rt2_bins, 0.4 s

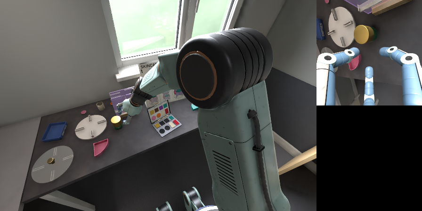R 532 155 141, 34 39 -86, -63 -58 -52, 46, tips 0 -31 147, 27 16 147, -26 15 147. Base. Camera 54 176 669, 64 -29 -71, -41 -91 0

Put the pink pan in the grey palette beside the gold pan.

0 147 190 147 130 112 129 172 128 128 128 128 128 128 128 128 128 128 128 128
